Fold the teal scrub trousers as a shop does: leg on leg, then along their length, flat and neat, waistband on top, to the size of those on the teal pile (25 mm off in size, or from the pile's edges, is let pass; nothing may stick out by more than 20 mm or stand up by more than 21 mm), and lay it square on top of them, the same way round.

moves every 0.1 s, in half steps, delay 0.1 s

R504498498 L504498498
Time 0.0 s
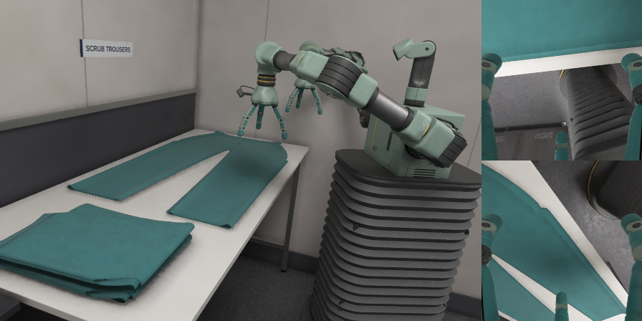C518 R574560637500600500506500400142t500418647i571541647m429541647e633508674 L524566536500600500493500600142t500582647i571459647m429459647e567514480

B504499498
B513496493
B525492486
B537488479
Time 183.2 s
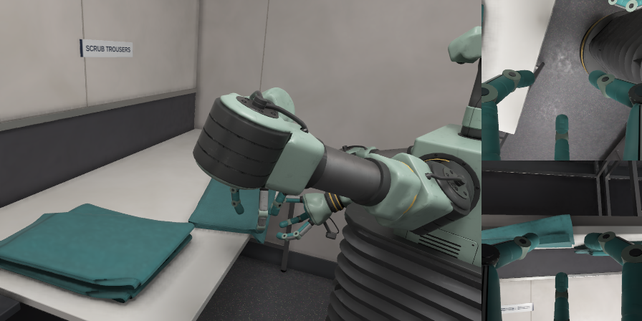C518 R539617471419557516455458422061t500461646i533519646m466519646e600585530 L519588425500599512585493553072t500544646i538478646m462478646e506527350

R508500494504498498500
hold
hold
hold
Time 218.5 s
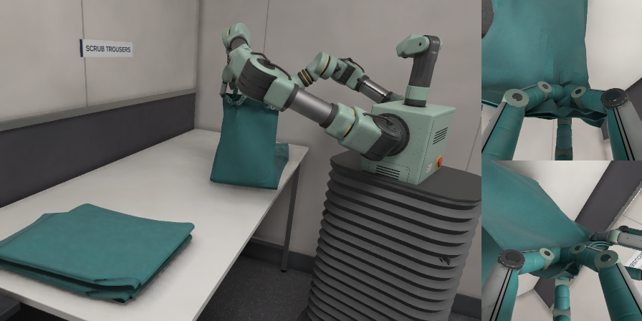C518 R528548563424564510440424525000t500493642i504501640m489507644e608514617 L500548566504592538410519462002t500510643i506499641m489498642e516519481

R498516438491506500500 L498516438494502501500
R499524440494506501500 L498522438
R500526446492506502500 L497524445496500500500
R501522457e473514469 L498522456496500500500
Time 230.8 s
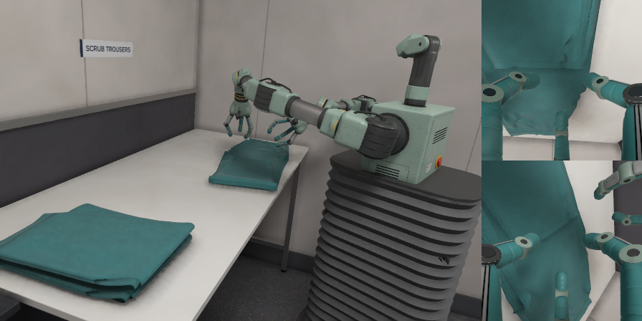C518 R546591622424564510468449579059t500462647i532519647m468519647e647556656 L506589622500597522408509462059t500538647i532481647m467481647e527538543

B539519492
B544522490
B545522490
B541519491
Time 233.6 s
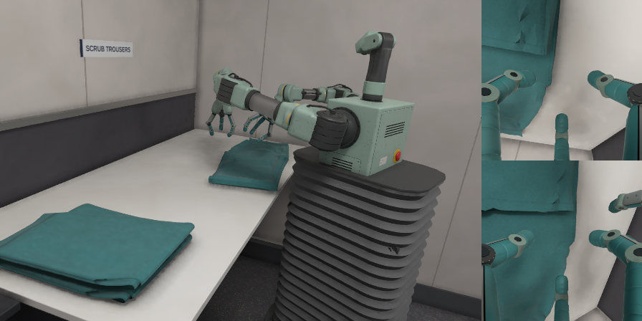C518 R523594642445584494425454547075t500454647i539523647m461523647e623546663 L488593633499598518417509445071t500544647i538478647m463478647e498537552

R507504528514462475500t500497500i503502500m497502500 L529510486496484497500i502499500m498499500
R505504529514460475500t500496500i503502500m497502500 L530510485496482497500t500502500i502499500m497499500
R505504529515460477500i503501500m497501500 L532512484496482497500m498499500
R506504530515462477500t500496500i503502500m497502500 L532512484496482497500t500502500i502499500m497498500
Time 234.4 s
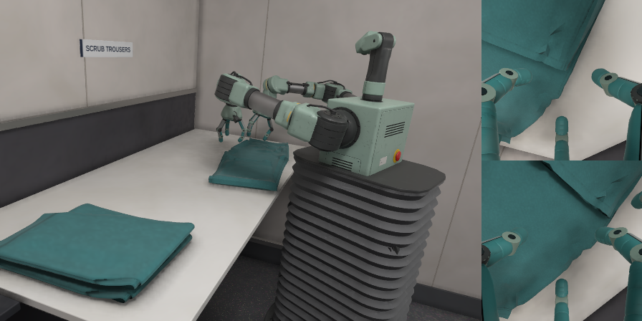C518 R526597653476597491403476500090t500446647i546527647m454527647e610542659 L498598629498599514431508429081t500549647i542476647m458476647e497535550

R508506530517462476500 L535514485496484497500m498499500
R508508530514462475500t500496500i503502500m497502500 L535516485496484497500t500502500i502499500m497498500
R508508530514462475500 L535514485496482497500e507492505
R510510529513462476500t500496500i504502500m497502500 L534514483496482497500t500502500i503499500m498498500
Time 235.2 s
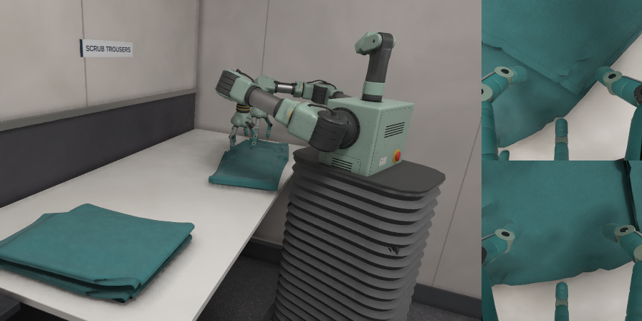C518 R529601665500600500412500452106t500439647i553530647m448530647e599544654 L509603624497600509447507415091t500554647i546474647m454473647e498532550

R519518542500456500500t500497500i503502500m496502500 L531516487496482497500
R519520542500456500500t500497500i503502500 L531516487496482497500t500503500i502498500m497498500
R519520542500456500500t500496500i504502500m496502500 L527516487497484499500i502499500m498499500
R519520542501458502500 L527514487496484497500t500502500i503499500m498499500
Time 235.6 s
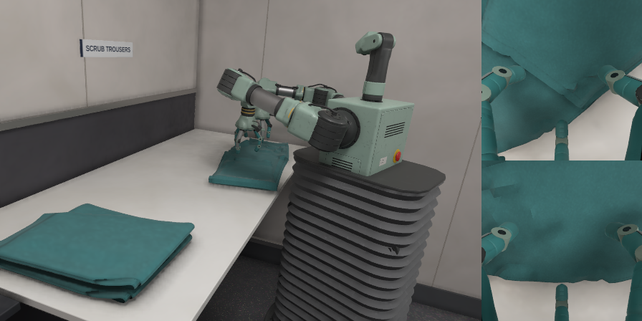C518 R533605673500600499430500428115t500434647i557533647m443533647e601549655 L515607622498600506458505409097t500557647i549472647m451472647e499531551

R520520544501458502500t500496500i504502500m496502500 L525514487496482497500
R522522543500458500500 L523514488496482497500t500502500i502499500m498499500
R521522541502456499500t500496500i504502500m496502500 L521516489497482499500m498499500
R519524538502456499500t500496499i503502499 L520514490497484499500t500503500i502499500m497498500
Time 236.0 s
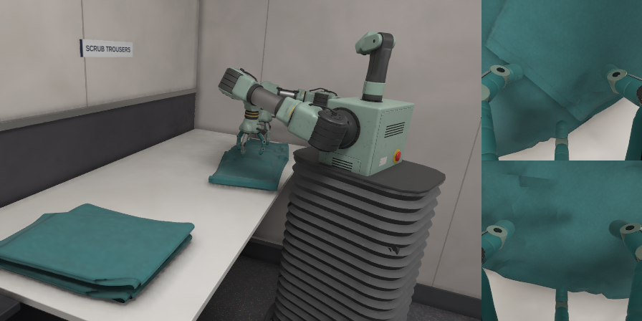C518 R536609680500600499448500415122t500431647i560535647m440534647e602554656 L519610621498600504467504406101t500558647i550471647m450471647e500531553

R515522535503456501500t500496499i504502499m496502499 L518516491496482497500i502499500
R515522530501456502500t500497500 L516514492496482497500t500503500i503498500m498498500
R513520525501458502500t500496500i504502500m496502500 L513514494496482497500i502499500
R511520521500458500500t500498500i502501500m498502500 L510514493497482499500t500502500i502499500m498499500
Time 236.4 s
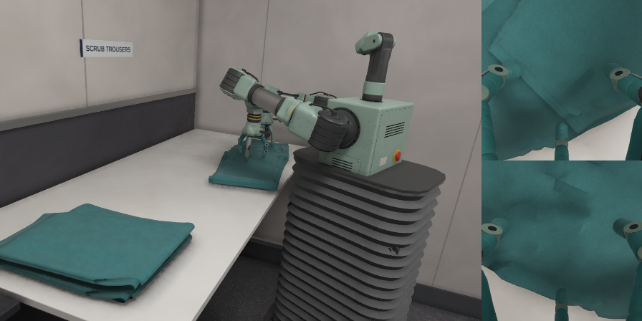C518 R539614687500600500475500403133t500425646i565537647m435537646e602557656 L522613620499600502478502402107t500562647i553469647m447469647e502531554

R509518513502458499500t500496500i503502500m496502500 L508514494497482499500
R506516508502458499500 L504514496497484499500t500501500
R504514500502470499500m498501500 L503514496497490499500
R504514498 L501514497
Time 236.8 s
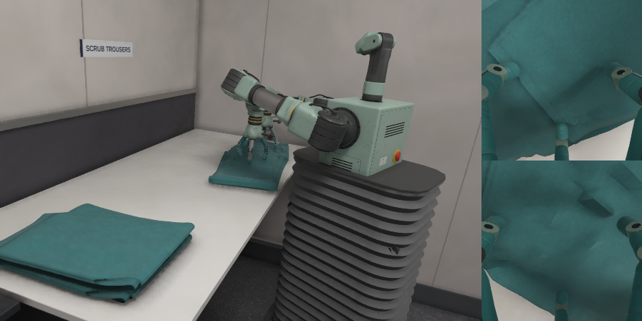C518 R539617689500600500496500400140t500422646i567539646m432539646e601560655 L522616619500600500487500401109t500563647i554469647m446469647e502532556

R502514495 L501514497
R501512497 L501516497
R500512496 L501516497
R500510496 L500516496
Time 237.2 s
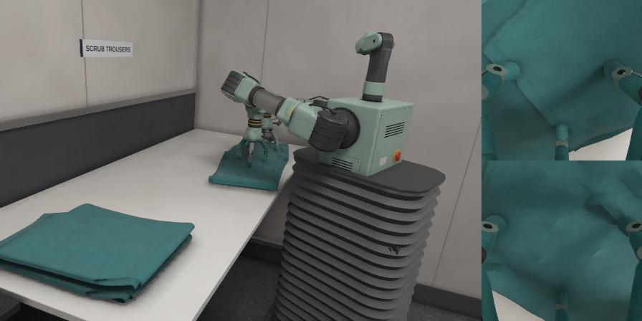C518 R539620689501600500498500400140t500422646i567539646m432539646e601562655 L523619619500600500487500401109t500563647i554469647m446469647e502534556

R502510495 L500512496
R503506496 L500508496
R503504496 L501506497i500499500
hold
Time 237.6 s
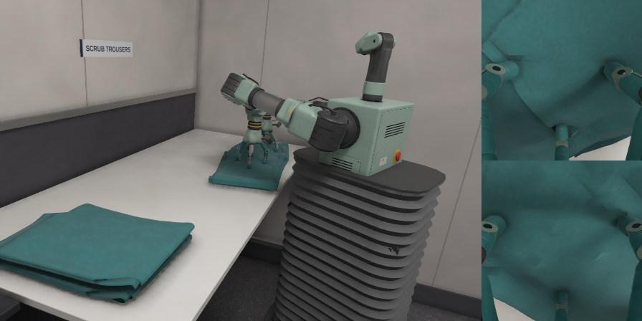C518 R539622689500600500498500400140t500422646i567539646m432539646e601563655 L523620619500600500487500401110t500563647i555469647m445468647e502535556

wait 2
R500500491500504500500i500501500m501500500 L488502495500502500500
R498500487500508500500 L479502493500506500500
R496502482500510500500 L469502491500510500500
R495502480500510500500 L465502488500510500500t500501500m499500500
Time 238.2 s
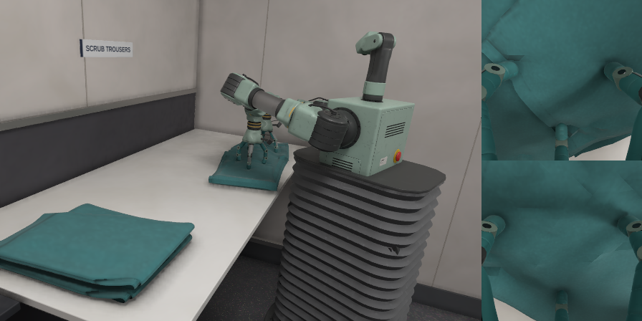C518 R539622688500600500494500400140t500421646i568539646m433539646e601563655 L520620619500600500484500401110t500563647i556467646m447468647e501536555

R494500479500512500500 L462502488500512500500i498501500
R494500479500512500500t500502501i500501501 L461502488500512500500m498500500
R496500478500514500500m500501501 L462502490500514500500i497502500
R496500478500514500500 L461502488498514501500
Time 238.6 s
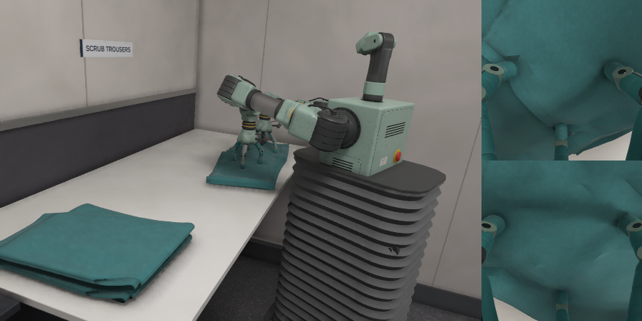C518 R538622686500600500489500401140t500422646i568539647m433539646e602563655 L515620618500600501478501402110t500563647i556467646m447468647e498538552

R495502476500514500500i499500500 L459502489498514501500m497500500
R494502474500514500500m499500500e495494498 L456502488498514501500i498502501
R494502474500514500500i499501500e496498497 L456502488500514500500
R493502472500516500500e496496497 L455502487500514500500m497500500
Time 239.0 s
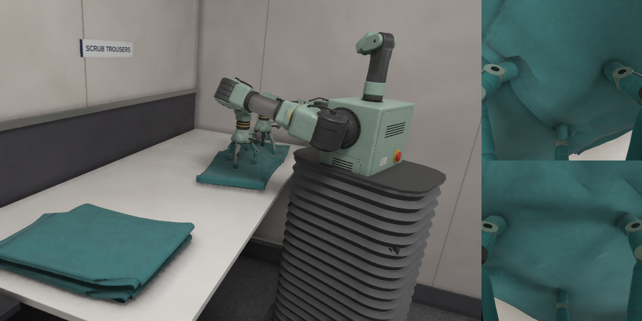C518 R537622682500600500481500402140t500422647i568539647m433539647e602562655 L509620616500600500470500405110t500563647i555468646m446469647e496539550

R494502470500516500500i499501500e495500498 L455502487500514500500i497503501
R494502470500516500500m499500499e496502497 L456502488500516500500m497500500
R494502470500516500500 L454502489500516500500m497500500
R493502468500516500500i499501500 L454502489500516500500m497500500
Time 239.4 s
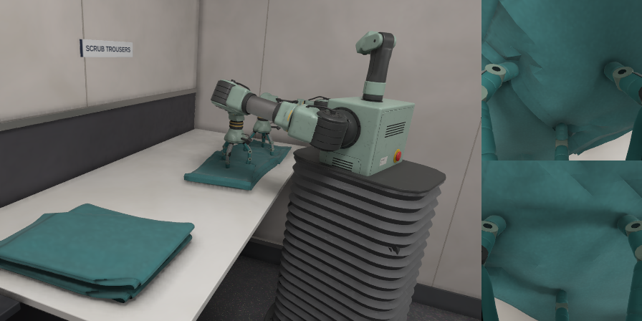C518 R536622678500600500472500404140t500422647i568539647m432539647e603562656 L502620615501600500462501408110t500563647i554468647m446469647e493541547

R494502465499518498500 L453504488498516501500
R493502463500518500500 L453502488498516501500
R493502463500518500500t500502500 L455502487499518503500
R492502462500518500500 L455502487501518502500
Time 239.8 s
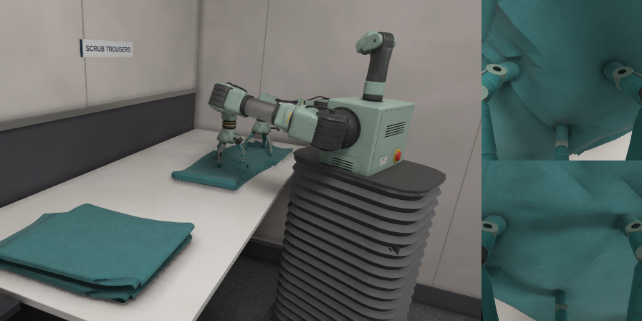C518 R534622673500600500463500407140t500422647i567539647m432539646e603561656 L494620614501600500453500412110t500563647i554469647m445469647e492544545

R492500462500518500500m501500500 L455504487500518500500i499502500
R490500458500518500500t500501500 L453504486500518500500
R492502457500518500500m501501500 L453502488498518501500m497499499
R492502457500518500500 L455502487499518503500
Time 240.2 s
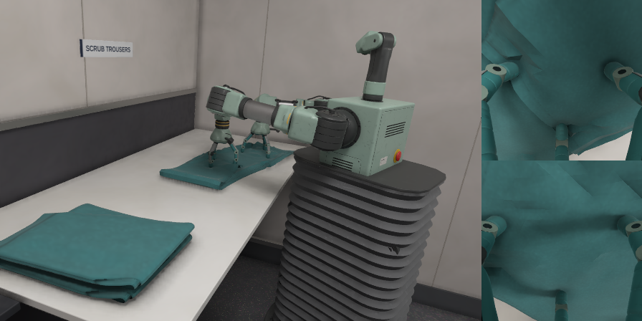C518 R533622667500600500453500412139t500423646i567539647m432539646e602561655 L487620612501600501444501417110t500563647i554469647m445469647e490546542

R494502456500518500500 L456502488498518501500
R493502454500520500500 L457504486500518500500m498500500
R492502453500520500500m501500501 L458502488500520500500m499500500
R491500451500520500500t500500501 L457502486501520502500
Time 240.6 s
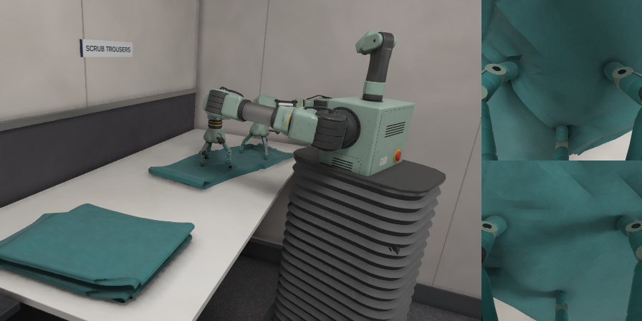C518 R531622659500600500442500418140t500423646i567539647m432539646e601560655 L479620610501600500434501425111t500563647i555469647m444468646e489548541

R491500451500520500500 L458502488499520503500
R492502453500518500500i500502499 L461502488498518501500
R495502464 L473502491m500501500
R499502480500506500500 L486502494500506500500t500502500
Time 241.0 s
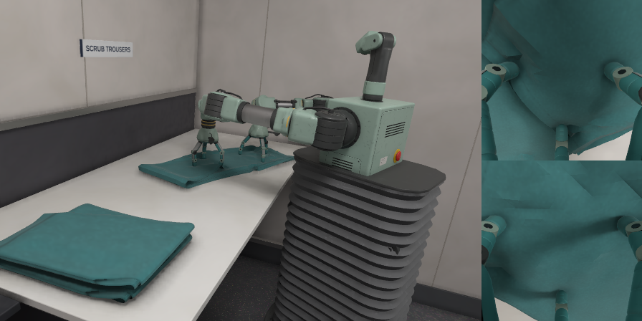C518 R530622652500600500435500424140t500422647i567539646m432539647e600559654 L473620609500600500427500431111t500563647i555469647m444468646e489550541

Rt500501500 Lm500501501
Ri501501500
hold
R501502493499502498500 L497502495500502500500m500501500
R499502480499508498500 L487502493500508500500
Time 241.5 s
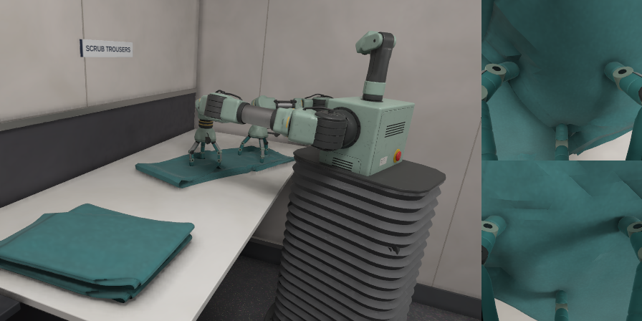C518 R530622651500600501434500425140t500422647i567540646m432539647e600558654 L472620609500600500426501432111t500563647i555469647m445468647e489550541

R495502464500514500500t500500499m502500500 L475502490498514501500t500501500
R493502450500518500500i500500501 L467502488498518501500
R493502445500518500500 L464502487498520501500
R492500444499520498500t500501500 L465504488501520502500m500501500
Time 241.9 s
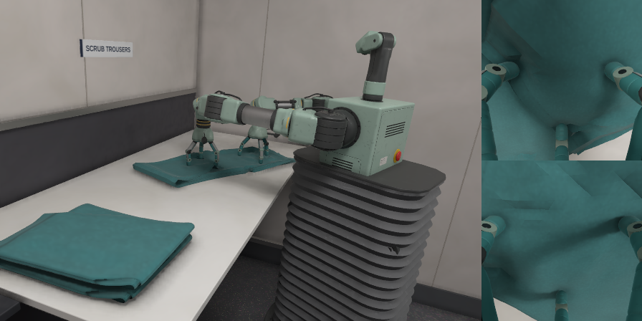C518 R529622646500600501428500431141t500422646i568540646m432539646e598557653 L468620608501600500421500439110t500563647i555469647m445468647e489551541

R492502444500520500500t500501501 L467502488501520502500
R491502442500520500500 L469502487500520500500i498502500
R492502444500520500500 L468502485498520501500
R491502442500520500500m502501501 L470502486498520501500
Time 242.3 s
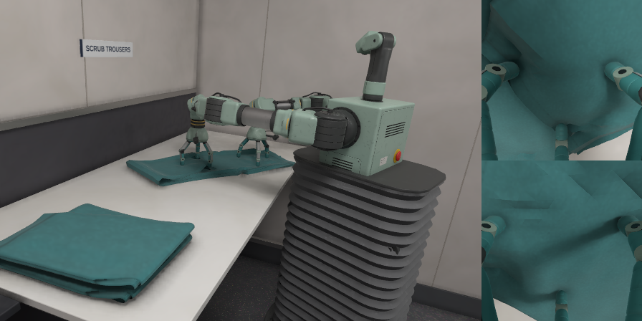C518 R527622636500600500420500441140t500422646i568539647m432539646e595556651 L462620606501600500414501450110t500563647i554469647m445468646e489553541

R493502441500520500500 L473502487501520502500
R492502439500520500500i500500499 L473504487500520500500i499501500
R492502439500520500500 L475504486500518500500m500501501
R490502440499518498500 L475502486498518501500
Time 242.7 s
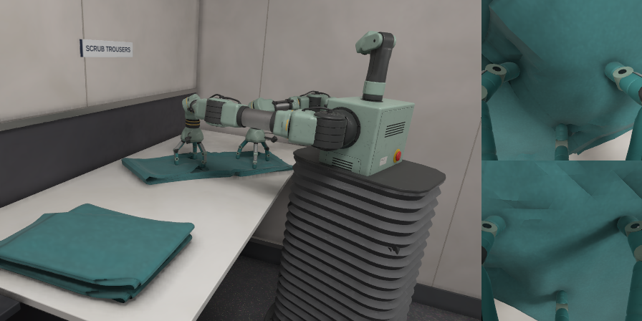C518 R525622627500600500414500449140t500422646i567539647m432540647e591554649 L457620605501600500409501459110t500563647i554469646m445468646e489555542

R490502440499518498500m502500500 L477502485499518503500
R490502440499520498500 L477502485499520503500
R492502439500520500500 L479502484500520500500i500502500
R492502439500520500500i501501500m502499501 L481502485500520500500m501502500
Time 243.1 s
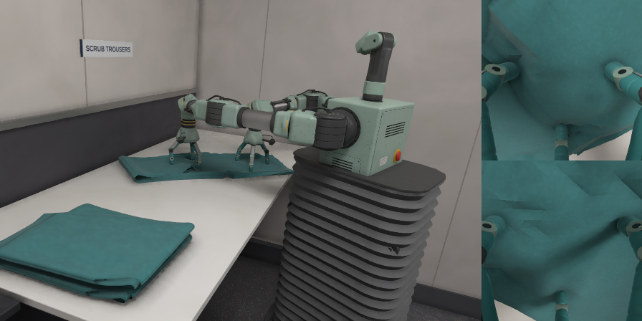C518 R523622618500600500409500460140t500422646i567539646m432540646e586552645 L453620603500600500405500469111t500563647i554468646m445468647e490555542

R490502440500518500500t500501501 L484504486500518500500
R490502440500518500500 L484502486498518501500
R491502442500516500500 L486502485498518501500i499502501
R495502458500512500500 L491502487m501502500
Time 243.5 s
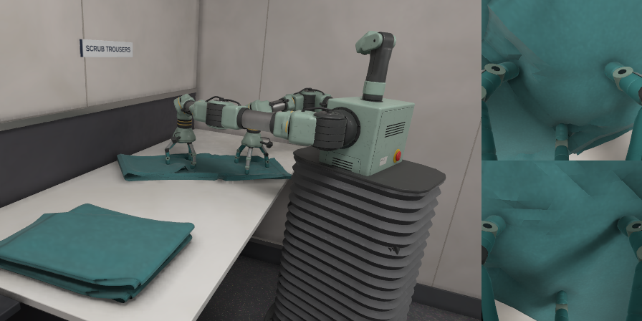C518 R521622608500600501405500470140t500422647i567539646m432539647e581550640 L450620601500600500402501480110t500563647i555469646m445468647e490556543

hold
Rt500502500
hold
hold
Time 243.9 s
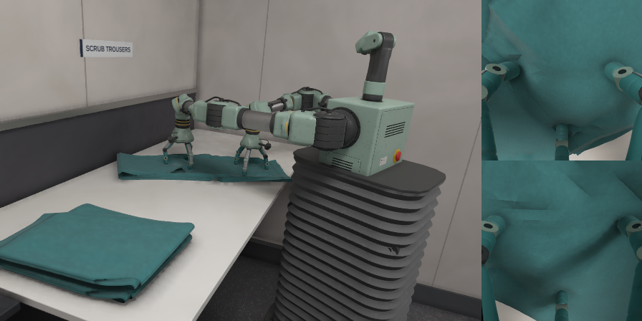C518 R520622604500600501404500474140t500422647i567539646m432539647e580550639 L449620601500600500401500484110t500563647i555469647m445469647e490556543

R498502479500506500500 L498502492500506500500t500500499i499501500m501501500
R494502461500512500500 L494502487500512500500
R492502444500518500500 L490504485500518500500
R493502441500518500500t500501500 L491502482501518502500t500501500
